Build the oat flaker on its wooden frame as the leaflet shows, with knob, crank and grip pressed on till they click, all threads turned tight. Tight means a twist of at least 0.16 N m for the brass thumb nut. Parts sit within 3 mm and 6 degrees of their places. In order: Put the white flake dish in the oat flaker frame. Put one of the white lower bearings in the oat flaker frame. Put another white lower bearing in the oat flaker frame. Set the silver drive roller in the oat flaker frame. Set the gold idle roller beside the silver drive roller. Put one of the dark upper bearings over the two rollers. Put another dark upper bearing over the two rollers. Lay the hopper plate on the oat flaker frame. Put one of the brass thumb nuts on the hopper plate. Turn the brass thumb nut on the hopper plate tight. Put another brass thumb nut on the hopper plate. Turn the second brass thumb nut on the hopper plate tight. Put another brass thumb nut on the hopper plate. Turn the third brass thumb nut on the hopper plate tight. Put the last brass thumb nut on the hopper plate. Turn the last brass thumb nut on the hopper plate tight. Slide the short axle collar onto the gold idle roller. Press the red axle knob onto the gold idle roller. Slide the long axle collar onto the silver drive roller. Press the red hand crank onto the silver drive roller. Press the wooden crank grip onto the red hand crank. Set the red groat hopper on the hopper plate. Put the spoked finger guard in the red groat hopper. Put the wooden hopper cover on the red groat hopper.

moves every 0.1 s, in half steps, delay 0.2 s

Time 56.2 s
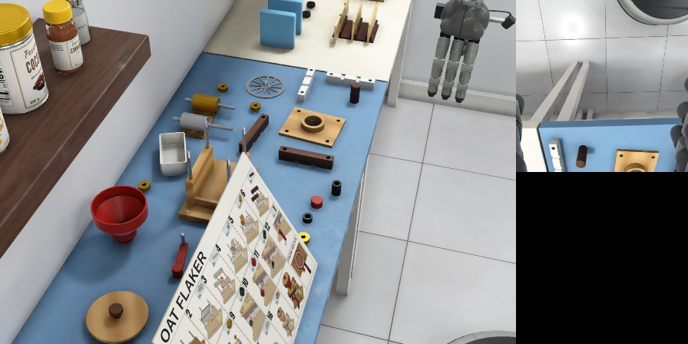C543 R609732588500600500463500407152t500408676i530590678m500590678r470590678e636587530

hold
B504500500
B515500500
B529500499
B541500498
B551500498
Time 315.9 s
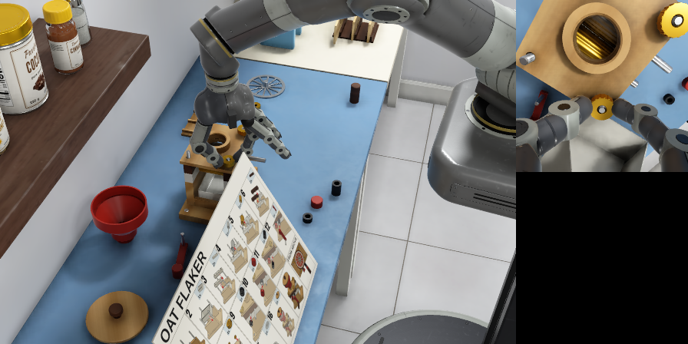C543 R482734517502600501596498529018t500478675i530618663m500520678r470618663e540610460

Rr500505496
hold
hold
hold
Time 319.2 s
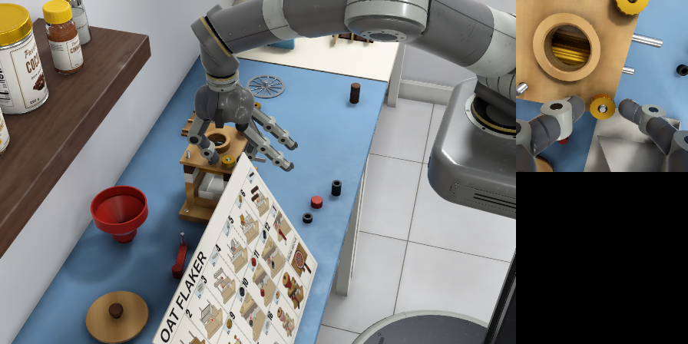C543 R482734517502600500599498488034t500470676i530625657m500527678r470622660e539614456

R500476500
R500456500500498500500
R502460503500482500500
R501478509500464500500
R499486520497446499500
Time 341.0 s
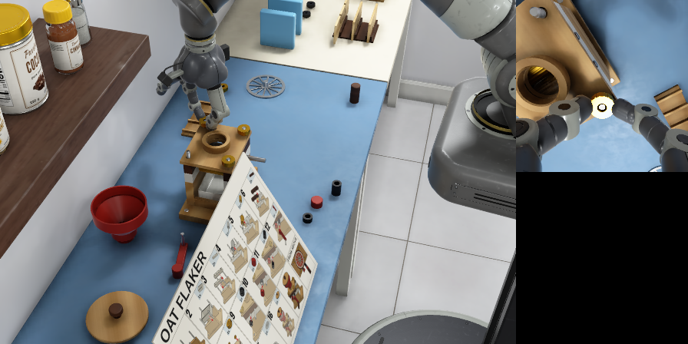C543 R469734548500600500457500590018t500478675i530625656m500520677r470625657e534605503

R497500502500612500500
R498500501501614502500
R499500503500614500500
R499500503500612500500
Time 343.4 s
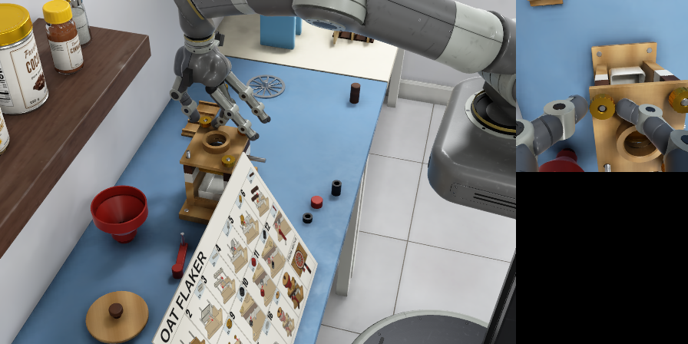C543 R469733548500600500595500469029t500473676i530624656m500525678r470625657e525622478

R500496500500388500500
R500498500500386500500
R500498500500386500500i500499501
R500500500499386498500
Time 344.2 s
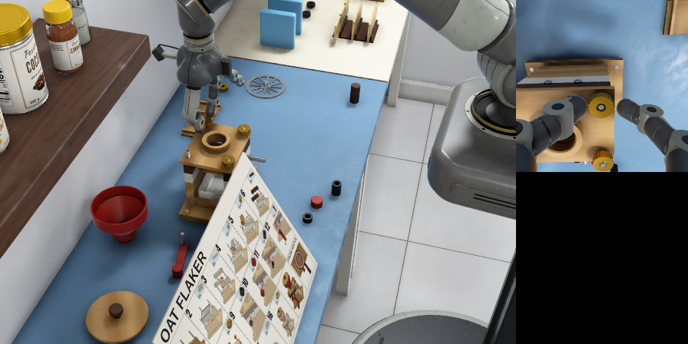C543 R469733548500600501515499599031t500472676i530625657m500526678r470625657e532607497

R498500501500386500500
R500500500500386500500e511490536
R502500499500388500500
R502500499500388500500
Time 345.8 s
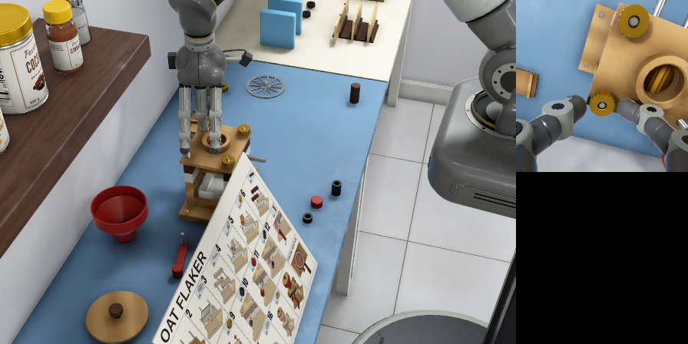C543 R469733548501600499519499402031t500472676i530625657m500526678r470625657e544602532

R501506502500392500500
R500506500500414500500
R500502500500458500500
R500500500500490500500
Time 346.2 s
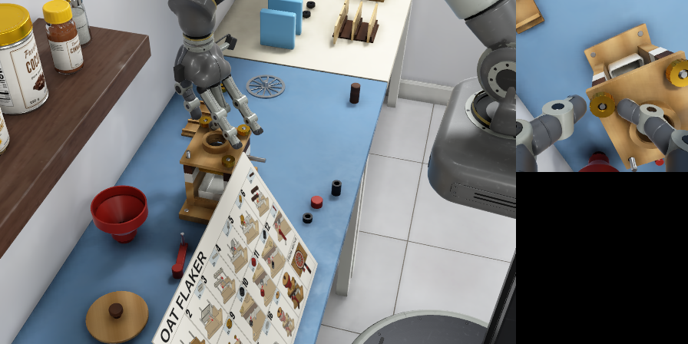C543 R469734548501600499582499442031t500472676i530625657m500526678r470625657e546605539

hold
hold
Rt500505500m500495500
hold
Rt500505500m500495500
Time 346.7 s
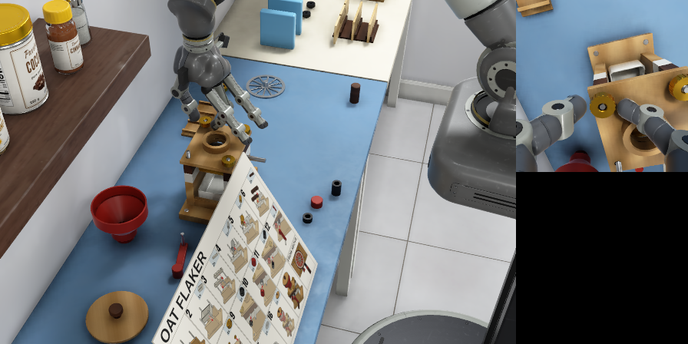C543 R469734548501600499584498446031t500472676i530625657m500526678r470625657e546605539

Rt500505500m500499500
Rt500503499m500494498
Rt500512495i500497503m500480492r500497503
Rt500520491i500493506m500467484r500493506
Rt500523490i500491508m500463482r500492507
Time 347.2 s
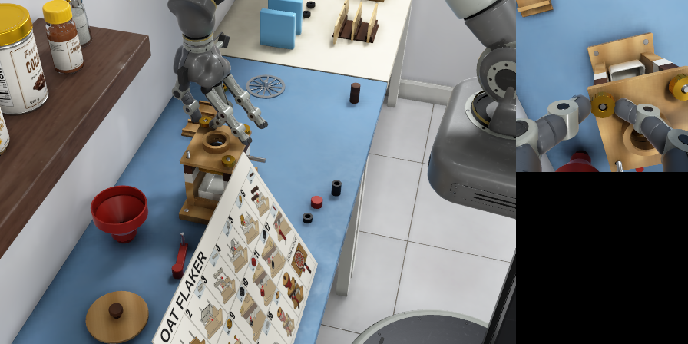C543 R469734548501600499584498446021t500477676i530624657m500522678r470624657e546605539

Ri500492506r500492506
Ri500492506r500492506
Ri500493505r500492506
Rr500492505
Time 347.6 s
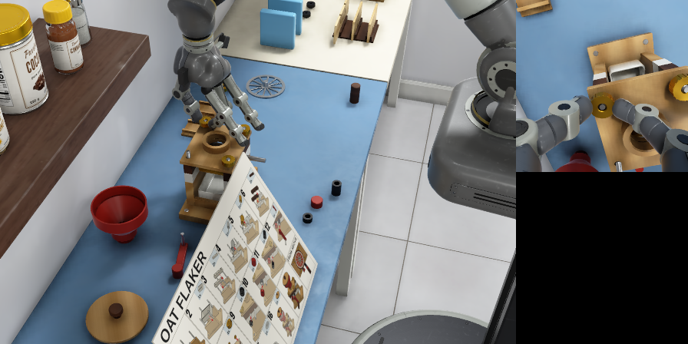C543 R469734548501600499584498446019t500478675i530611668m500520677r470614666e546605539

hold
hold
Ri500502499r500494503
Rr500493504
hold
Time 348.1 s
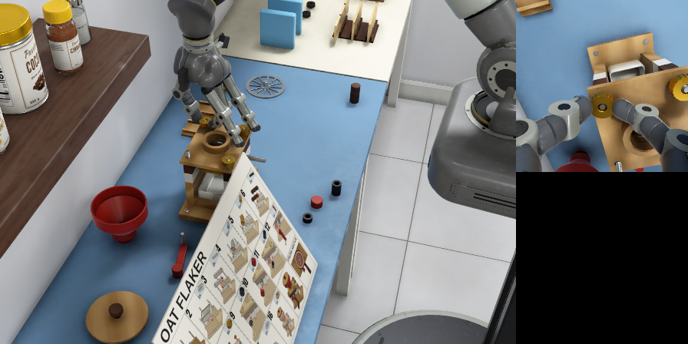C543 R469734548501600499584498446019t500478675i530606672m500520677r470606671e546605539

Rr500495502
hold
Rr500497501
Ri500505496r500507496
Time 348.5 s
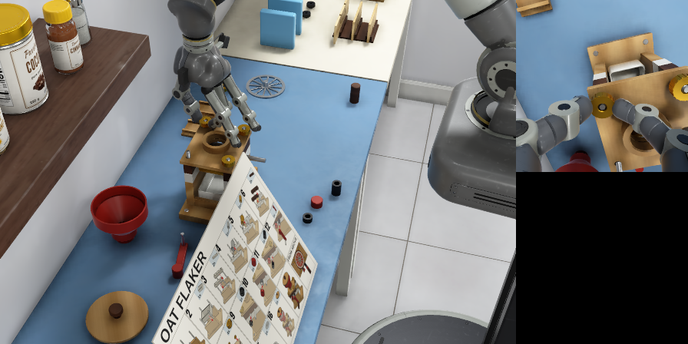C543 R469734548501600499584498446019t500478675i530608670m500520677r470597675e546605539

Ri500506495r500514492
Ri500508494r500514492
Ri500512491r500514491
Ri500512490r500513490
Ri500509492r500512491
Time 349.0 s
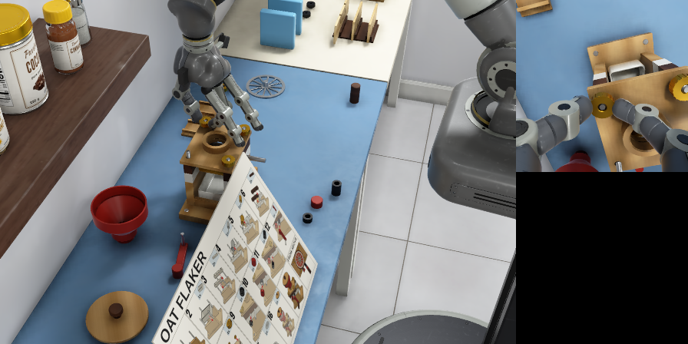C543 R469734548501600499584498446019t500478675i530620662m500520677r470614665e546605539

Rr500508493
Ri500505495r500505496
hold
hold
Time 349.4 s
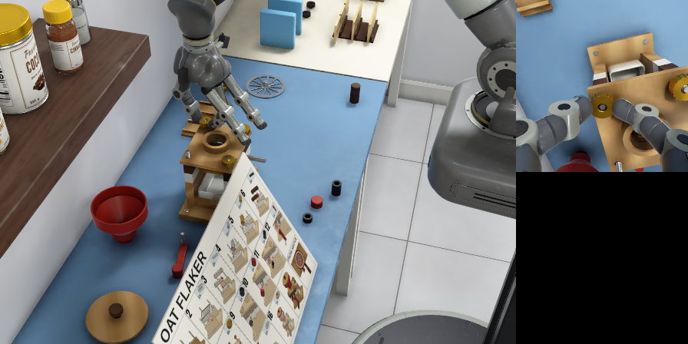C543 R469734548501600499584498446019t500478675i530623659m500520677r470624657e546605539

R498498501500546500500
R498498501500592500500
R500498500500608500500
R500498500501608502500
R500498500503608501500
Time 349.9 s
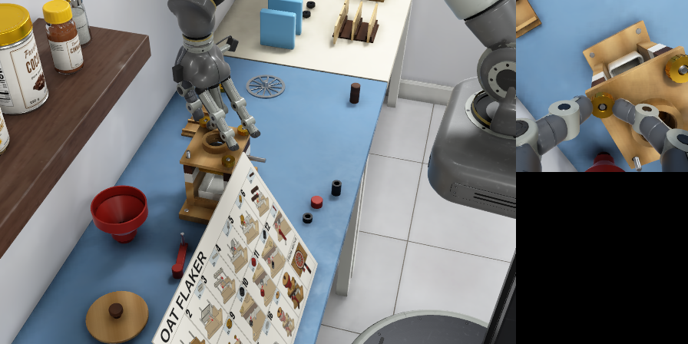C543 R469734548501600498543498410019t500478675i530623658m500520677r470625656e545604535

R500498500502608499500e485492455
R500498500502610499500
R500498500502612499500
R500498500502614499500
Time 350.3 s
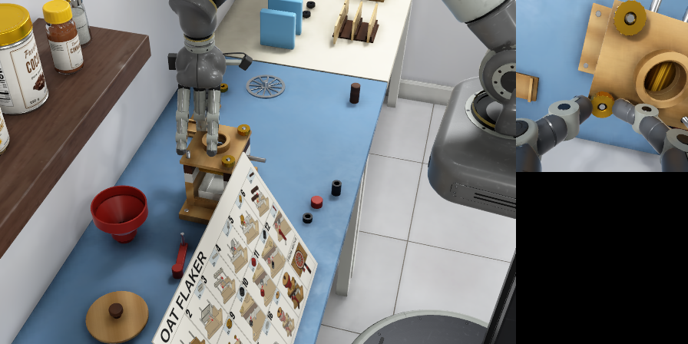C543 R469734548500600499472499404019t500478675i530623658m500520677r470625656e542602526

R499498498500614500500
R499498498500614500500
R499498498500612500500
R497498499500612500500
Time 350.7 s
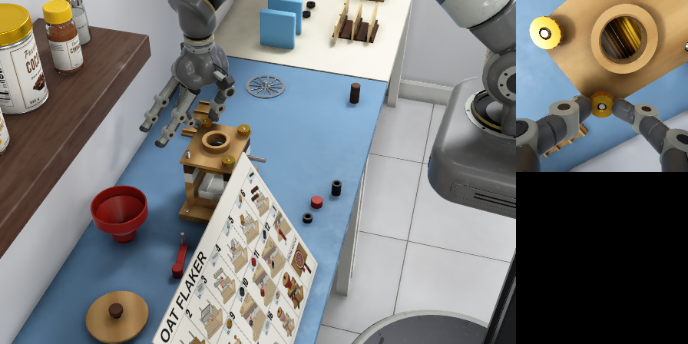C543 R469734548500600500408500461019t500478675i530623658m500520677r470625656e539602518

R497498499500614500500
R497500499502614499500
R498500501502612499500
R498498501501612502500e484512453
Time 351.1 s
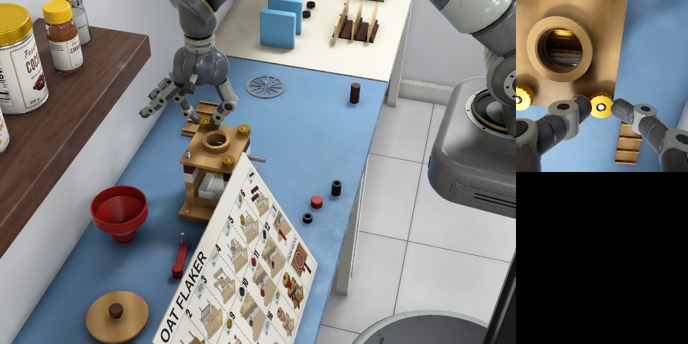C543 R469734548500600500411500545019t500477676i530623658m500519677r470625656e536604510

R498498501501614502500
R498500501500614500500
R498500501500612500500
R498498501500612500500
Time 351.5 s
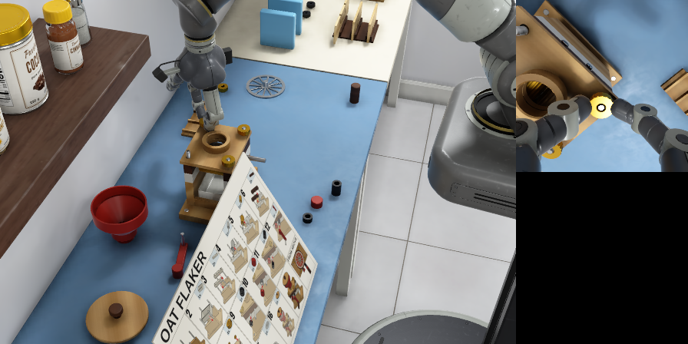C543 R469734548500600500478500597019t500477675i530623658m500519677r470625656e533607500

R498500501500614500500
R498500501502614499500
R498500501502614499500
R498500501500614500500
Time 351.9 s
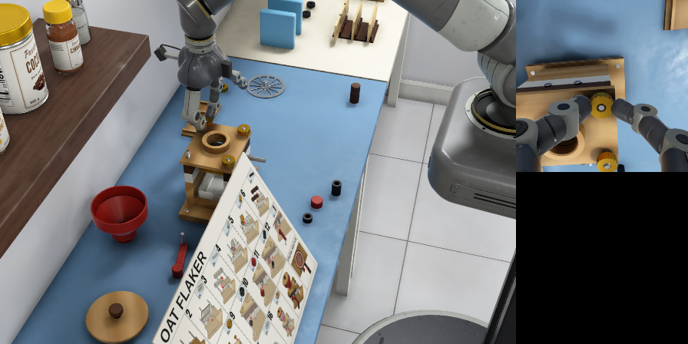C543 R469734548500600500560500580019t500477675i530623658m500519677r470625656e529611491

R499500503500614500500
R499500503500614500500
R499500503502612499500e481548452
R499500503502578499500
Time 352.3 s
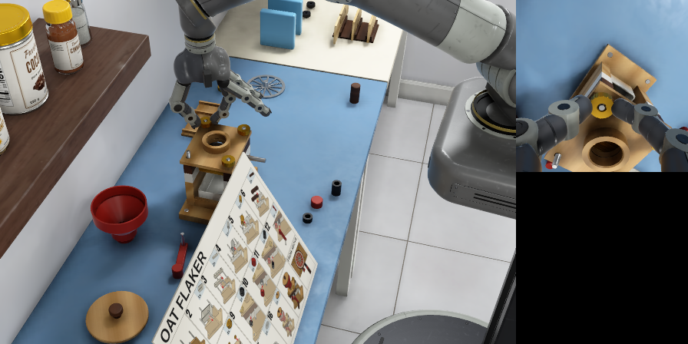C543 R469734548500600500600500504019t500478675i530623658m500520678r470625656e526619481

R499500503500532500500
hold
hold
Rt500520492m500468485r500501499
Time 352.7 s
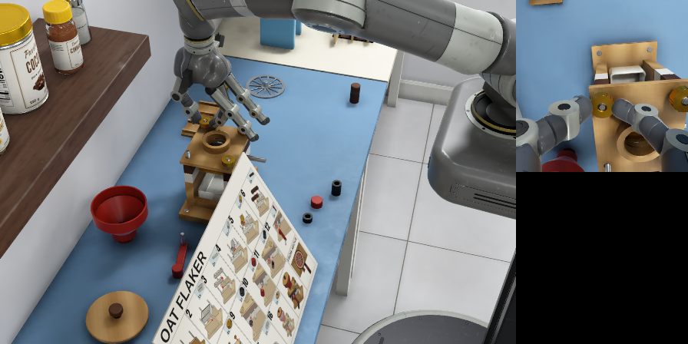C543 R469734548500600500591500458019t500478675i530623658m500520678r470625656e524624477

Rt500509497i500502498m500485495
Rt500499500i500501500m500500501r500499500
Rt500498500m500501500r500499501
Rt500497500m500502499
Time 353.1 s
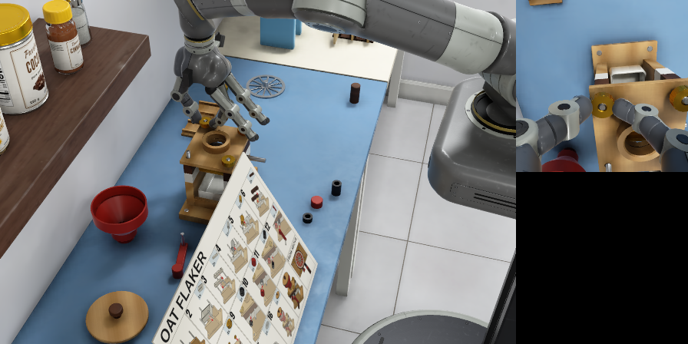C543 R469734548500600500591500459021t500478676i530623659m500522679r470625656e524624477

Rt500496500i500499501m500502499
Ri500501500
hold
R501500502500498500500m500501500
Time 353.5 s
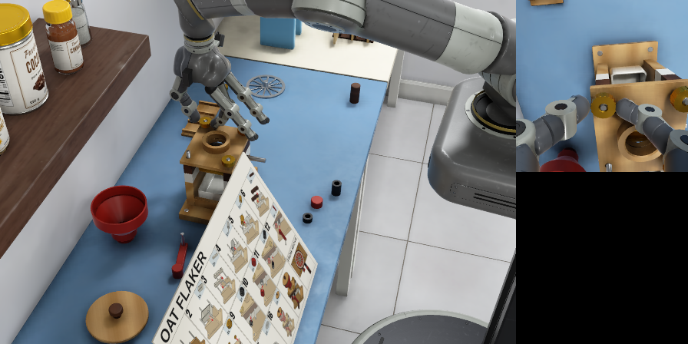C543 R469734548500600500591500459028t500474676i530623658m500525678r470625657e524624477

R501496502500464500500t500499500
R500494500500418500500i500502498
R501494502500392500500t500499500
R500496500500386500500
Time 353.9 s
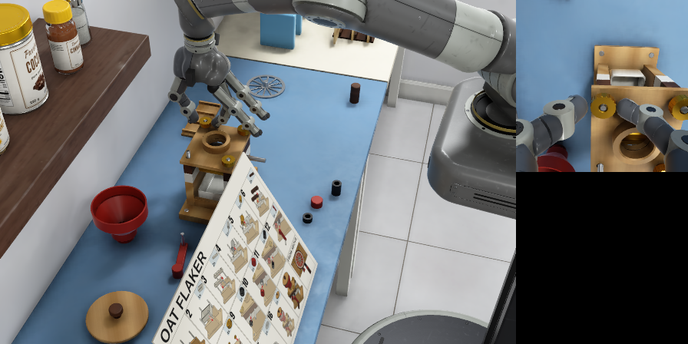C543 R469733548500600500599500488030t500473676i530622659m500525678r470625657e525620480

R500498500500386500500i500503497
R500500500500388500500
R500500500500388500500
R500498500500386500500i500504496
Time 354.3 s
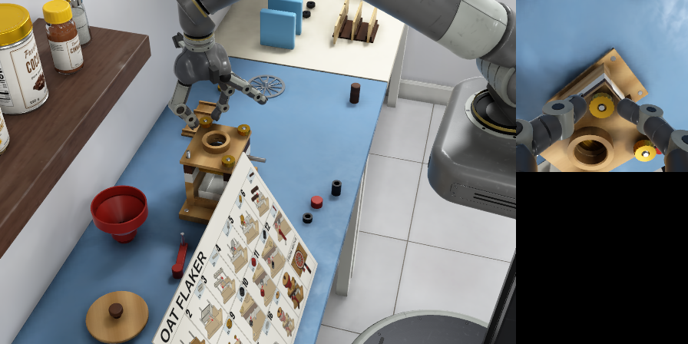C543 R469733548500600500573500569030t500472676i530622660m500526678r470625657e529612490

R500498500500386500500
R500500500500388500500
R500500500500388500500
R500500500500388500500e514486536
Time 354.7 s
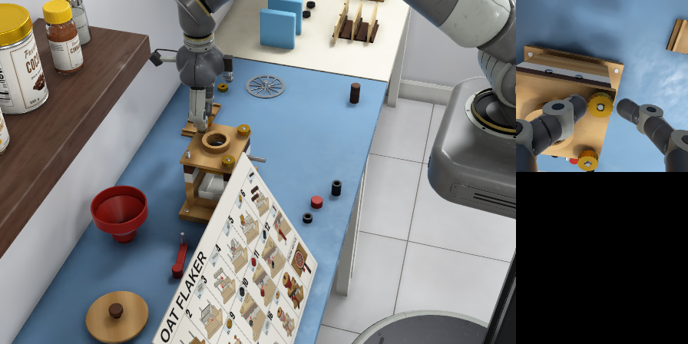C543 R468733548500600501493499600030t500472676i530622659m500526678r470625657e533606500

R500498500500388500500
R502500499499388498500
R500498500499386498500
R500500500500386500500
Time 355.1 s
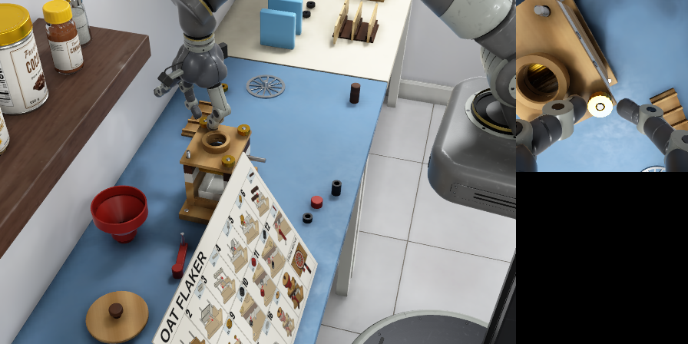C543 R469733548500600500419500559030t500472676i530622659m500526678r470625657e536603509

R500500500500388500500
R500500500500388500500
R500498500500386500500
R500500500500386500500
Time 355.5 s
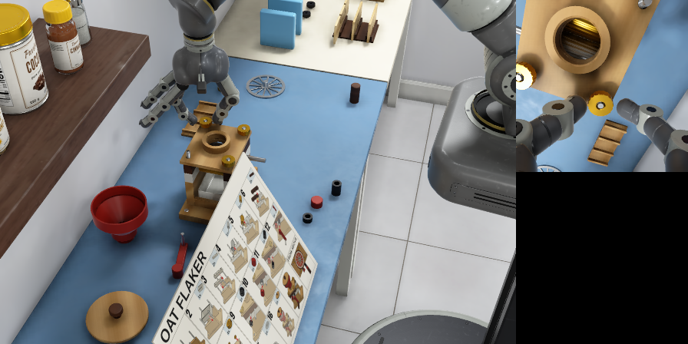C543 R468733548500600500403500476030t500472676i530622659m500526678r470625657e539602518

R500500500500388500500
R500500500499388498500e511502531
R502500499499390498500
R500500500498390501500
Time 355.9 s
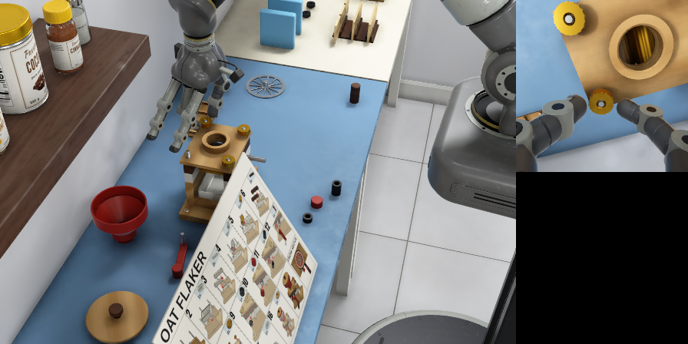C543 R468733548500600500457500410030t500472676i530622659m500526678r470625657e542602526

R501500502497392499500
R501500502497394499500
R500502500497392499500
R500506500500392500500
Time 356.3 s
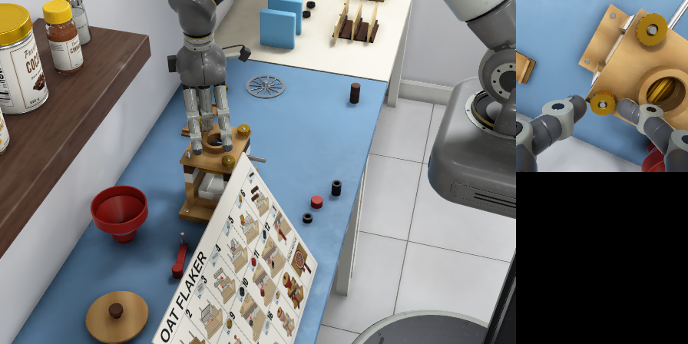C543 R469733548501600499548498412030t500472676i530622659m500526678r470625657e545603534

R500506500500414500500
R499504498500458500500
R500502500500490500500
R499500498
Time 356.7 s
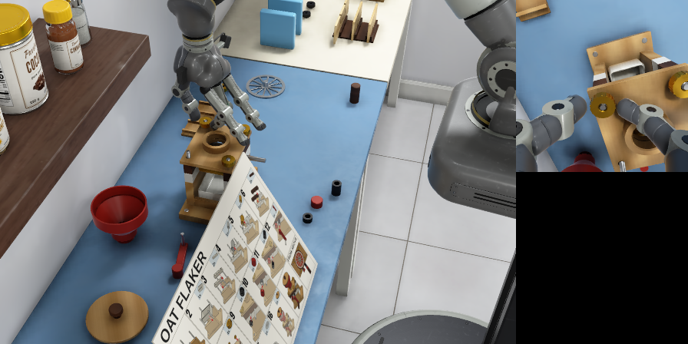C543 R469734548502600499584498446030t500472676i530622659m500526678r470625657e546605539

hold
Rt500505500i500503497m500495500
hold
Rm500495500
Rt500505500i500503497m500500499
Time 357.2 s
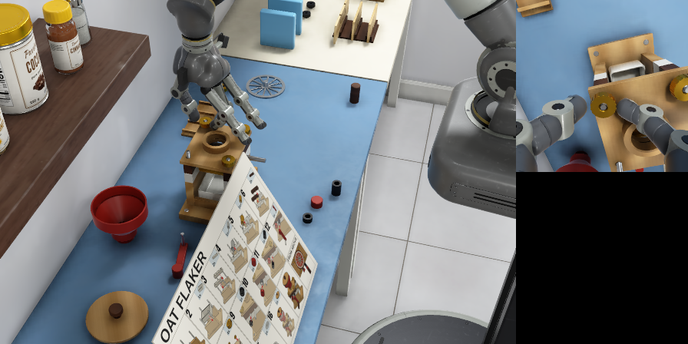C543 R469734548502600499584498446027t500474676i530622660m500524678r470625657e546605539

Rt500502499m500494498
Rt500511496i500501499m500480493r500495504
Rt500519492i500497502m500467486r500493506
Rt500523490i500494505m500463482r500492506
Ri500493505r500492506
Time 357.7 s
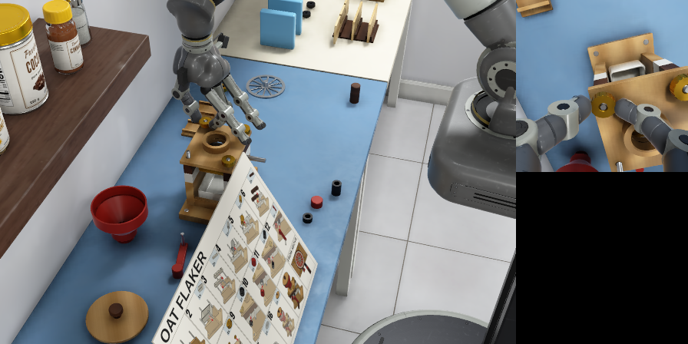C543 R469734548502600499584498446021t500478675i530620661m500521678r470622659e546605539

Rt500523490i500495503m500464482r500492506
Ri500496503r500492505
Ri500493504r500492505
Ri500493504r500492505
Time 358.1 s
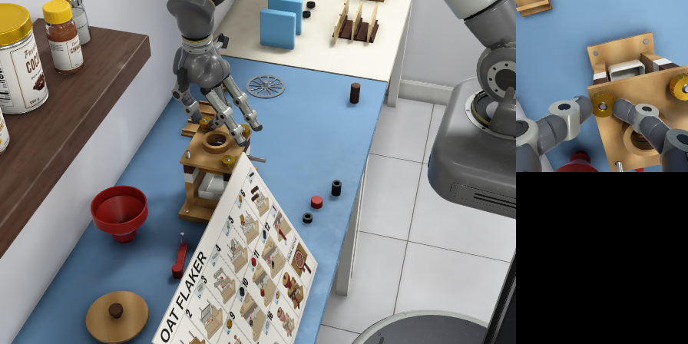C543 R469734548502600499584498446019t500479675i530610668m500521678r470612666e546605539

Ri500508494r500511492
Ri500514491
Ri500513490r500513490
Ri500509493r500508494
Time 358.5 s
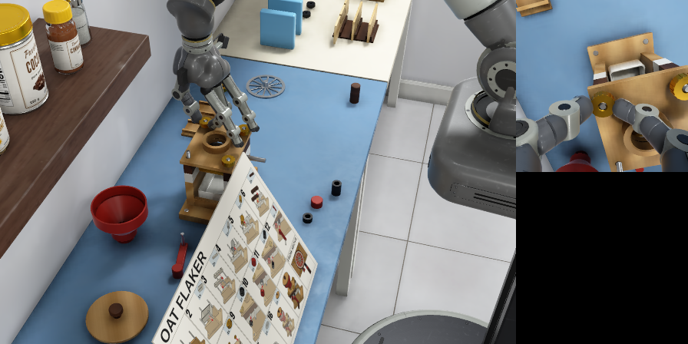C543 R469734548502600499584498446019t500479675i530610668m500521678r470612667e546605539

hold
Rr500503498
Ri500505496r500504497
hold
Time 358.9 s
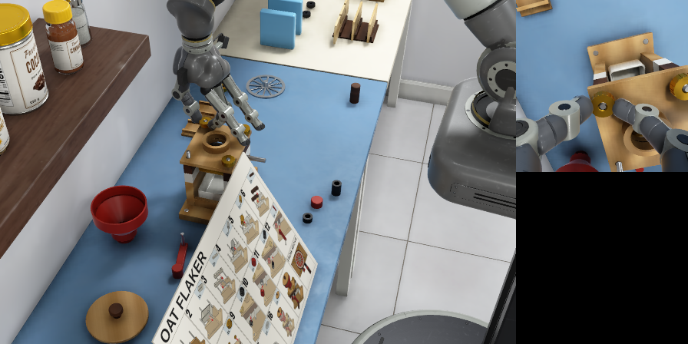C543 R469734548502600499584498446019t500479675i530620661m500521678r470623658e546605539

hold
hold
R501498502500546500500
R501498502500594500500
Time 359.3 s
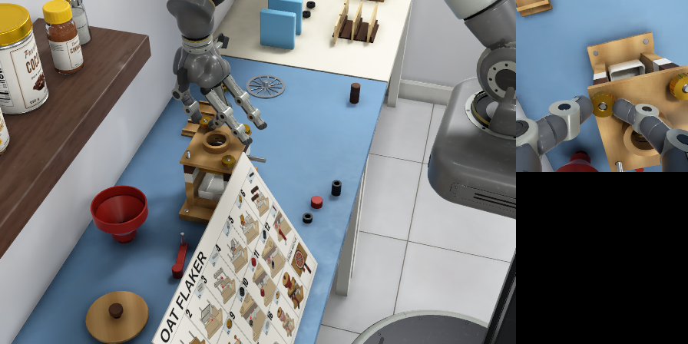C543 R469734548502600499584498446019t500479675i530624658m500521678r470626655e546605539

R501500502501610502500
R501498502501610502500e490488459
R501498502503608501500
R500500500502606499500
